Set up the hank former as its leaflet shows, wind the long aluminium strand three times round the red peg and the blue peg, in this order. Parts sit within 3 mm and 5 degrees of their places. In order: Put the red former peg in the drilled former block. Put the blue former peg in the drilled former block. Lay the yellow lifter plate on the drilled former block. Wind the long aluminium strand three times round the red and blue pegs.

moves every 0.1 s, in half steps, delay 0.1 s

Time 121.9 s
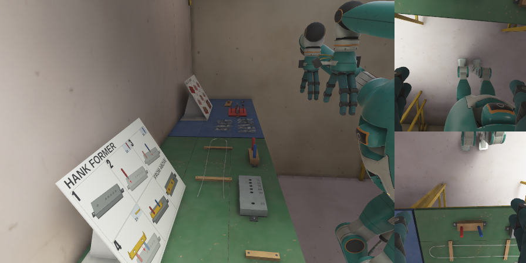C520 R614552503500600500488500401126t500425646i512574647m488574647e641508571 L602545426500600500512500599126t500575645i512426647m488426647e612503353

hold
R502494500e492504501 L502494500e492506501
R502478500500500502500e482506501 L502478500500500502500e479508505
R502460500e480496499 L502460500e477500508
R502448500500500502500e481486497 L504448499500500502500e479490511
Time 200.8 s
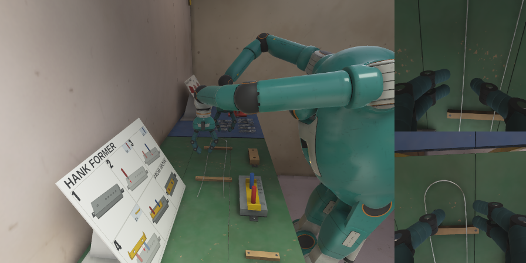C520 R535604549500600500599500486034t500472648i512524647m488523646e586502580 L506606488500600500599500487026t500522645i512479647m488479647e538538421

Rt500503498
hold
R502504498 L500504500
R502514486500498500500 L506520497
R504524471 L510538497
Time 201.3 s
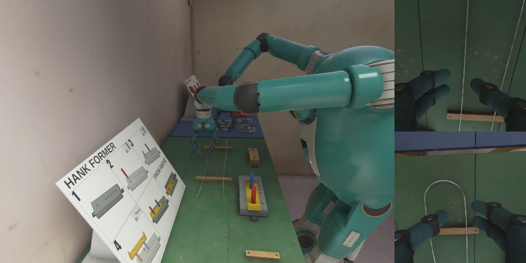C520 R535605549500600500599500486030t500476645i512523647m488523646e586502580 L506606488500600500599500487026t500522645i512479647m488479647e538538421

R504536461500498500500 L510550497
R504542457500496500500 L508548499
R505546467 L504540497500498500500
R503542481 L502528500
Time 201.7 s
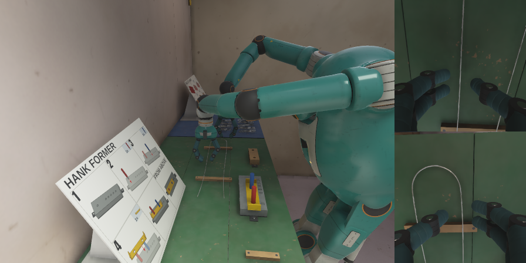C520 R536612542500600500599500489030t500476645i512523647m488523646e580505576 L508616488500600500599500487026t500522645i512479647m488479647e539544421

R501536494 L502516500
R500526498
R500514500
hold
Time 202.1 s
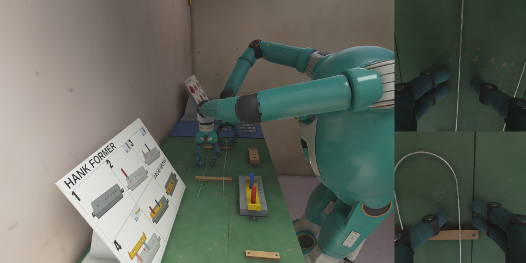C520 R536620539500600500599500489030t500476645i512523647m488523646e576510574 L508620488500600500599500488026t500522645i512479647m488479647e539546421

hold
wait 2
R500504500
R500506500
R500508500
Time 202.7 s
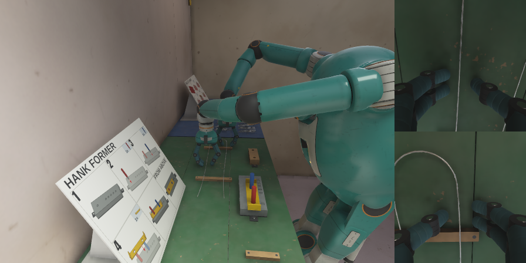C520 R536621539500600500599500489030t500476645i512523647m488523646e576510574 L508620488500600500599500488026t500522645i512479647m488479647e539546421

R500500500
hold
hold
hold
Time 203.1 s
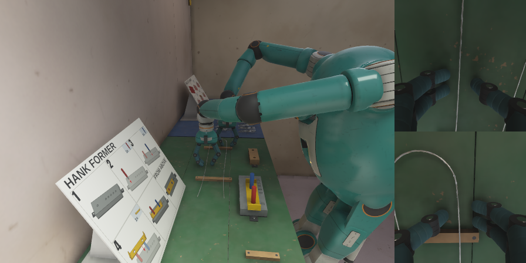C520 R536621539500600500599500489030t500476645i512523647m488523646e576510574 L508620488500600500599500488026t500522645i512479647m488479647e539546421

Ri500500499
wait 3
R500498500
Ri500500501
hold
hold
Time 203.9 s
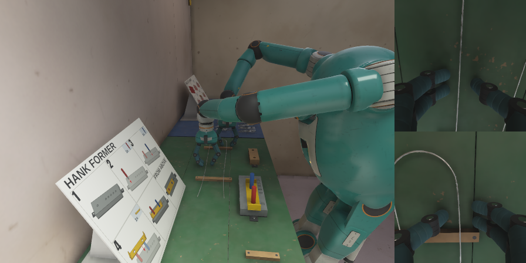C520 R536621539500600500599500489030t500476645i512523647m488523646e576510574 L508620488500600500599500488026t500522645i512479647m488479647e539546421

L500502500
L500504500
L500506500
L500500500
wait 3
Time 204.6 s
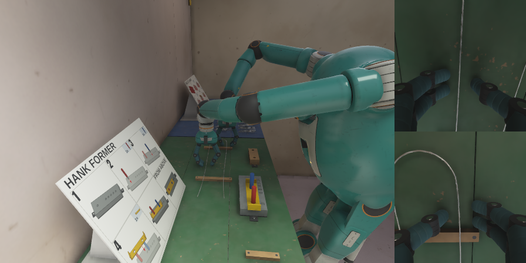C520 R536621539500600500599500489030t500476645i512523647m488523646e576510574 L508620488500600500599500488026t500522645i512479647m488479647e539546421

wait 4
L500498500
hold
hold
hold
Rt500506501i500493499m500494500
Rt500507500
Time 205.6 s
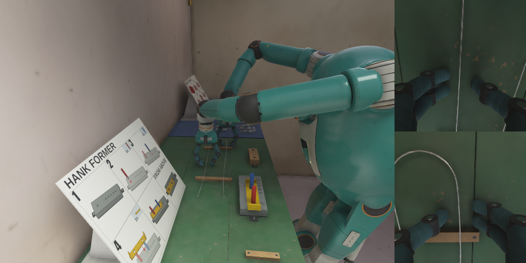C520 R536621539500600500599500489030t500476645i512523647m488523646e576510574 L508620488500600500599500488026t500522645i512479647m488479647e539546421

Rt500507500i500493499m500494500
Rt500509499i500493499m500494499
Rt500508499i500493499m500493499
Rt500509499i500493499m500493499
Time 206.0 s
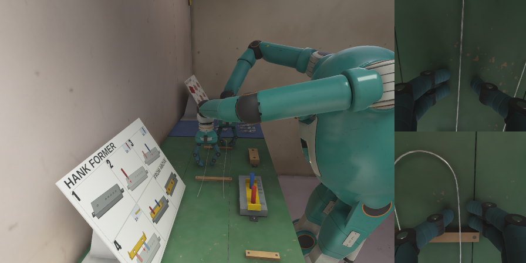C520 R536621539500600500599500489015t500484645i512515646m488517646e576510574 L508620488500600500599500488026t500522645i512479647m488479647e539546421

Rt500509498i500493499m500493499
Rt500507498i500493498m500493498
Ri500493498m500493498
Rm500494498
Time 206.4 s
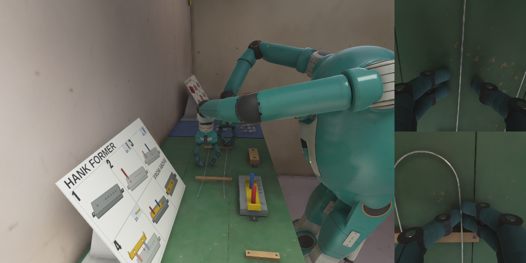C520 R536621539500600500599500489000t500493644i512508645m488509645e576510574 L508620487500600500599500488026t500522645i512479647m488479647e539546421

hold
hold
hold
Lt500484498i500513498m500513498
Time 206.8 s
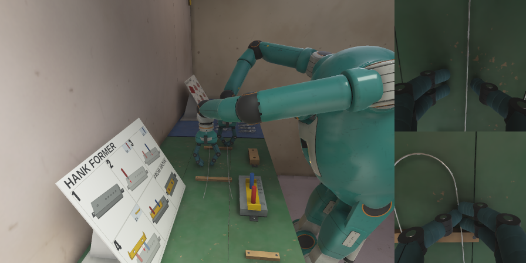C520 R536621539500600500599500489000t500494644i512505644m488506644e576510574 L508620488500600500599500488026t500522645i512479647m488479647e539546421

hold
Lt500484498i500513498m500513498
Li500511497m500510497
Lt500496499i500507498m500507498
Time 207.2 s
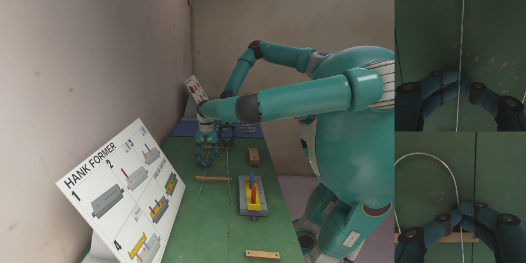C520 R536621539500600500599500489000t500494644i512505644m488506644e576510574 L508620488500600500599500488000t500507644i512491645m488491645e539546421

hold
hold
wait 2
R500486500 L500488500
R500470500 L500472500
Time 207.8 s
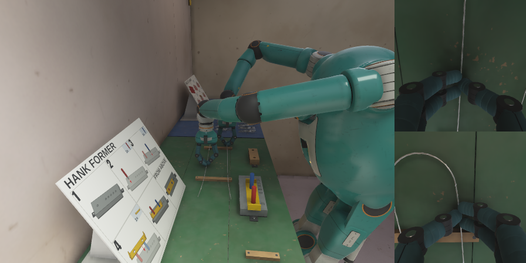C520 R536621539500600500599500489000t500494644i512505644m488506644e576510574 L508620488500600500599500488000t500506644i512494644m488494644e539546421

R500454500 L500452500
R500442500 L502442500
R500432500 L500432500
R500428502 L500428500
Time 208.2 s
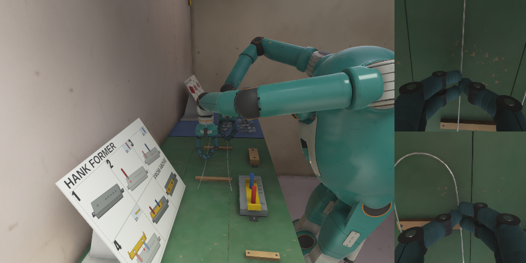C520 R536611539500600500599500489000t500494644i512505644m488506644e580505576 L508610487500600500599500488000t500506644i512494644m488494644e538540419

R502434500 L500434500
R500442500e521470503 L500442500
R500456500e514476500 L500454500
R500464500 L498464500
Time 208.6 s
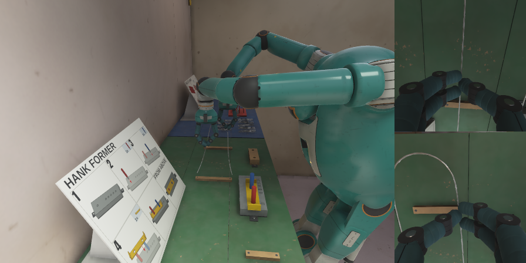C520 R536597539500600500599500489000t500494644i512505644m488506644e586498578 L509596487500600500599500488000t500506644i512494644m488494644e537533418

R500482500 L500482500
hold
hold
hold
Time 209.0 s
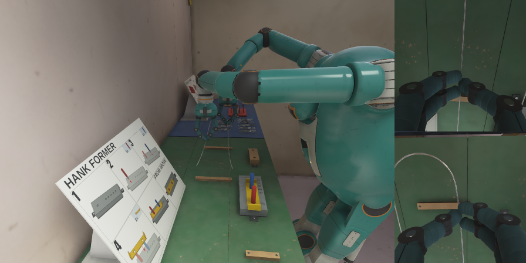C520 R536592539500600500599500489000t500494644i512505644m488506644e587496578 L508591487500600500599500488000t500506644i512494644m488494644e536530418

R500498500
B498501500
R500500500 B490504500
B477509500
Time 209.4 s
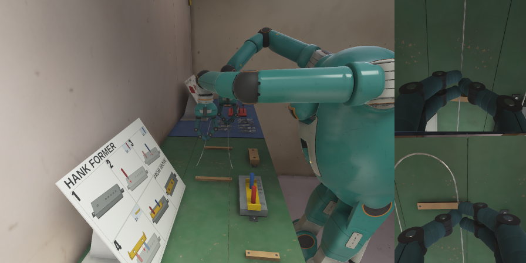C520 R536592539500600500599500489000t500494644i512505644m488506644e588496578 L508591487500600500599500488000t500506644i512494644m488494644e537530418

B464514501
B454518501
B448521501
B446521501
